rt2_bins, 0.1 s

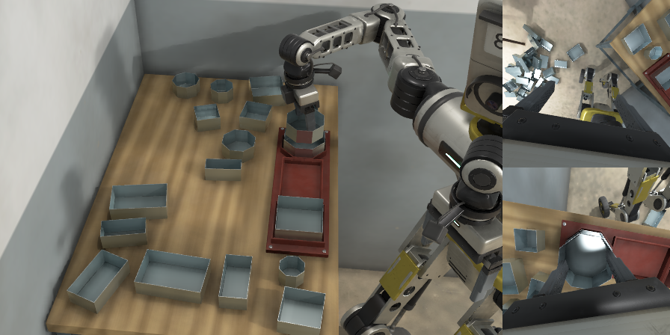R 186 -434 101, -17 3 -98, 14 99 1, 70. L 283 191 303, 0 0 -100, 0 -100 0, 110. Base. Camera 824 610 1065, -31 -66 -68, -91 42 1

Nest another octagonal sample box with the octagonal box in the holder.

0 128 128 125 128 128 128 69 128 128 128 128 128 128 0 128 128 128
